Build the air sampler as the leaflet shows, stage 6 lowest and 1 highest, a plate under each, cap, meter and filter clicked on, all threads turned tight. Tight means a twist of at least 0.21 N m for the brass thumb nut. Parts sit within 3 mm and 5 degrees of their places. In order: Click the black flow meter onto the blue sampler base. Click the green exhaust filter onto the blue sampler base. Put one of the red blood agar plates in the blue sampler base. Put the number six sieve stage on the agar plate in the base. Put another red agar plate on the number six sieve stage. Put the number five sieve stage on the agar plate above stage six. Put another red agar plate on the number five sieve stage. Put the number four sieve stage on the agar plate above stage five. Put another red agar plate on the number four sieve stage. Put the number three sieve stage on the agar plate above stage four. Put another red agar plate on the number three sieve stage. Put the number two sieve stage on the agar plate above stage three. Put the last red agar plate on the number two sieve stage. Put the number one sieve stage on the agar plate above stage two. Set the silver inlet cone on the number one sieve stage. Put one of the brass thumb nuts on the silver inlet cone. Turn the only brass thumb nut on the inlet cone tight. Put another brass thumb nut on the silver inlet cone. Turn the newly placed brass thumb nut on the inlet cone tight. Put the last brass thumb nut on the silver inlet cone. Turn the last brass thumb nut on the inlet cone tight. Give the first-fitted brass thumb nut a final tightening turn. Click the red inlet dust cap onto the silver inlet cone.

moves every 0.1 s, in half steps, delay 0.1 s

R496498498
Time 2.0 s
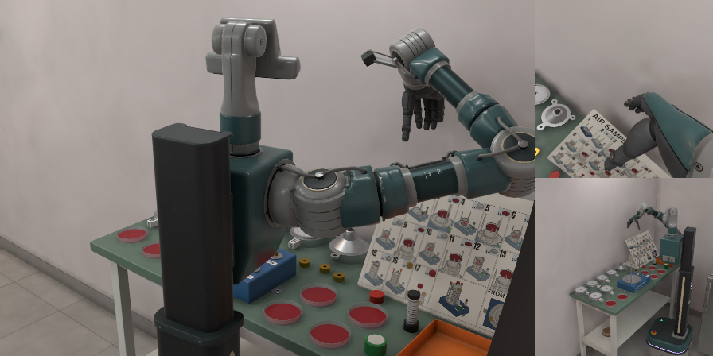C521 R584597584500600499551501586096t515488623i521606624m504606625r487607622l472604602e607586499

B500504500
B500514500
B500528500
R490498505 B500542501
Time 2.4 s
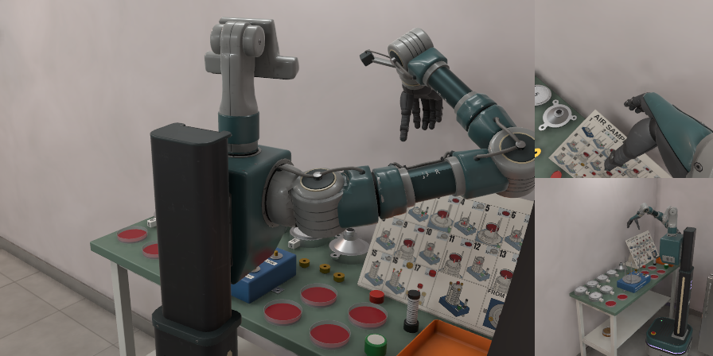C521 R582597585499600499552501586096t515488623i521606624m504606625r487607622l472604602e605586500

B500553501
B500561501
B500564500
B500564500
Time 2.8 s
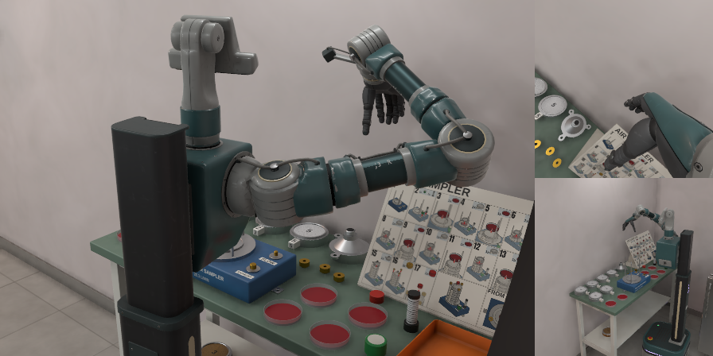C521 R561597598500600499551501586096t515488623i521606624m504606625r487607622l472604602e588586512

B500560500
B500554501
B500544501
B500533500
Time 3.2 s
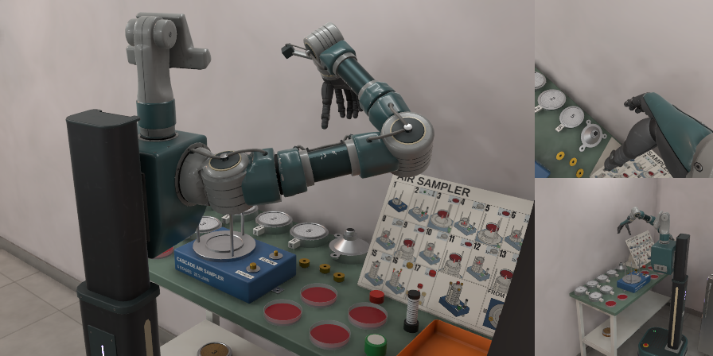C521 R539597611500600499551501586096t515488623i521606624m504606625r487607622l472604602e566586524

B500519500
B498507499
B489502498
B475505496
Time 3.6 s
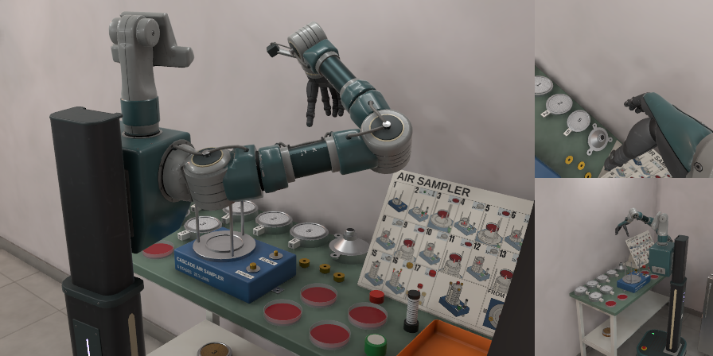C521 R533597614500600499551501586096t515488623i521606624m504606625r487607622l472604602e557586529

B461511494
B450516492
B443519491
B441519491
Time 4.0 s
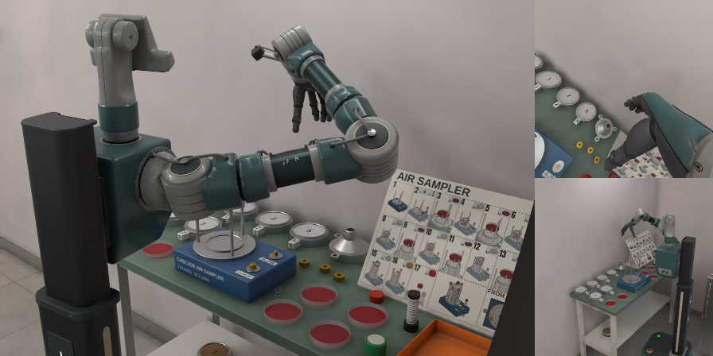C521 R524597602499600499553501585096t515488623i521606624m504606625r487607622l472604602e547586517

B444518492
B450515492
B460512494
B473508496
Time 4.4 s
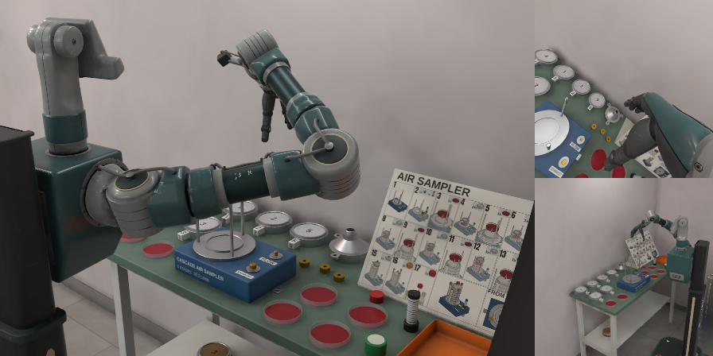C521 R505597581500600499555501584096t515488623i521606624m504606625r487607622l472604602e527586497

B488503498
hold
hold
hold
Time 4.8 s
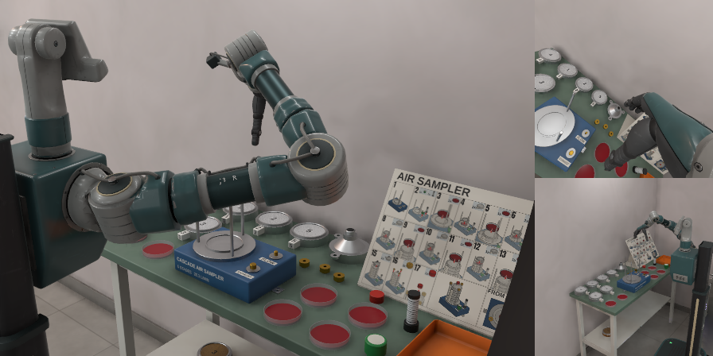C521 R502597577500600500555501583096t515488623i521606624m504606625r487607622l472604602e521586491

hold
hold
hold
hold
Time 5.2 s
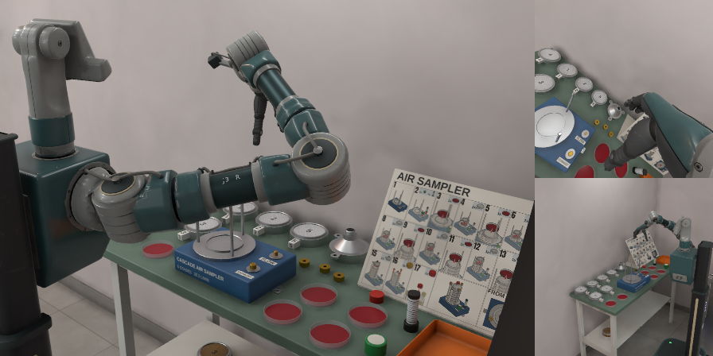C521 R502597578500600499555501583096t515488623i521606624m504606625r487607622l472604602e522586492

hold
hold
hold
Ri501500500m501500500r500484501l500495502
Ri502500500r500456492l502471507
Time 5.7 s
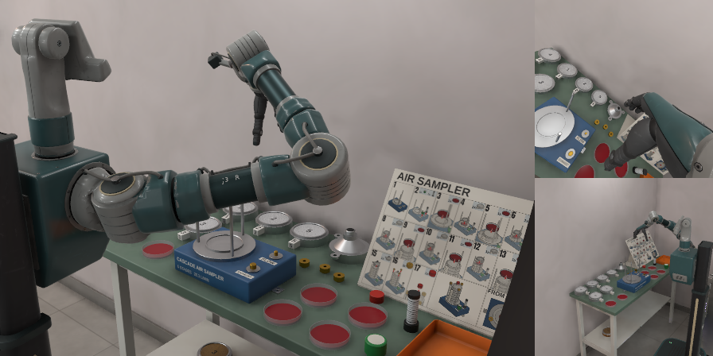C521 R502597578500600499555501583096t515488623i521606624m504606625r487607622l472604602e522586491

Rm502500500r502437465l506442492
Ri502500500r503451448l507441464
Rr502477457l505465455
Rl501492465
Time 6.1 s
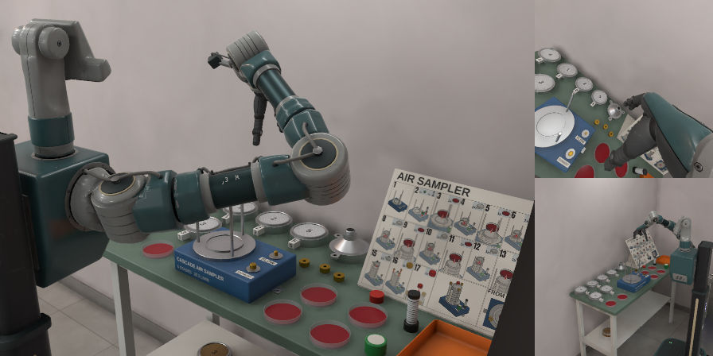C521 R502597578500600499555501583096t515488623i523605624m506606625r489543591l477547596e522586491

Rl500500488
R498500498t500501500i500496501m500498500r500501495l501501494
R513508489500506500500t500507501i500490501m500493500
R534522476500514500500t500511501i500486501m500488500
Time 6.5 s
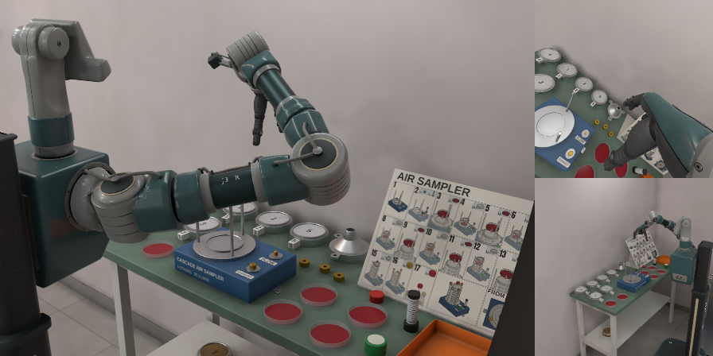C521 R503597577500600499556501583096t515488623i524603625m506605625r490540568l479539561e522586491

R553542462500522500500t500515501i500488500m500488500
R565562455500526500500t500513500i500489500m500488500
R569574453500530500500t500512500i500489500m500488500
R569576453500530498500t500513500i500489500m500488500
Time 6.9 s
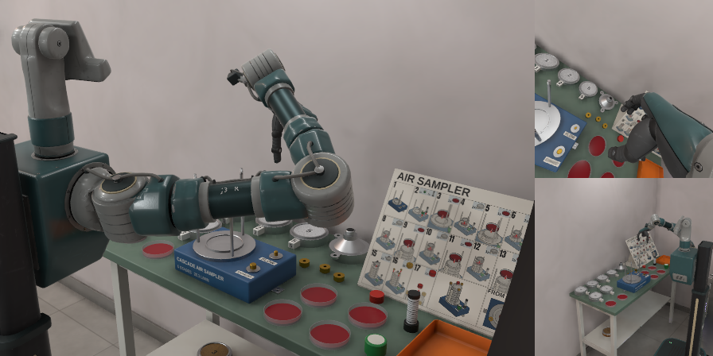C521 R513605571499600499566501575072t515503624i524589626m506592625r490540566l479539559e522592481

R569574453500530498500t500512500i500490500m500488500
R571574453500530498500t500504500i500495500m500495500
R571574453500530500500t500503500i500497500m500495500
R571574453500528500500t500499500i500498500m500499500
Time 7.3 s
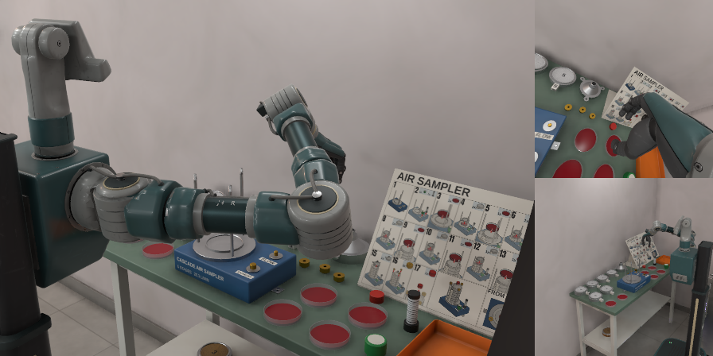C521 R530624560500600500583501556047t515516624i524576626m506578625r490540566l479539559e520599468

R571572453500528498500t500511499i499493499m500494499r500500498l500500499
R571572453500530498500t500502500i500499500m500498500r501500500l500499500
R573570451500530498500t500501500i500501500r500500501
R575568451500530500500r500500501l500500501
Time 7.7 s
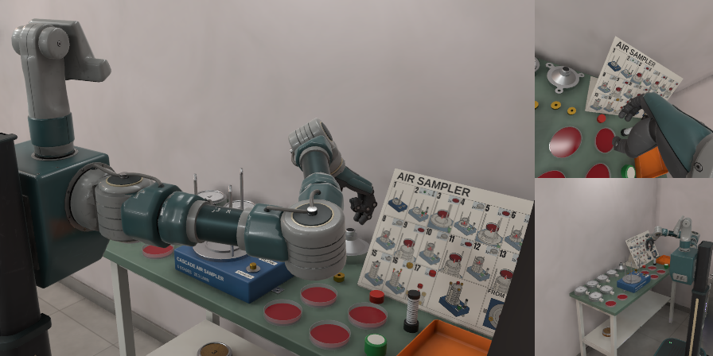C521 R546639549499600499593501537038t515521624i523573625m506574625r490540565l479539559e517603459

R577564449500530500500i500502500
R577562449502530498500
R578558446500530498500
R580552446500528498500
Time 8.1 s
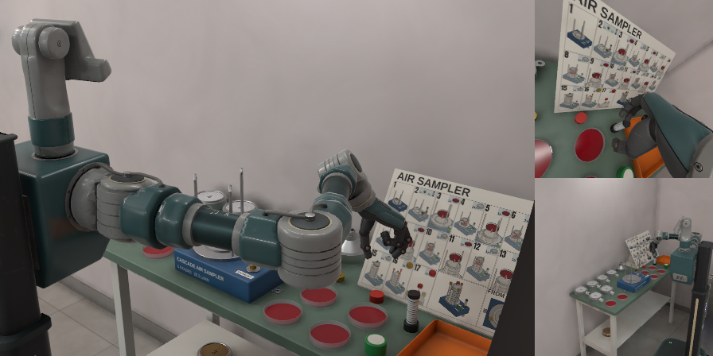C521 R561652540499600500598501519042t515518624i524575625m506575625r490540566l479539560e515604454

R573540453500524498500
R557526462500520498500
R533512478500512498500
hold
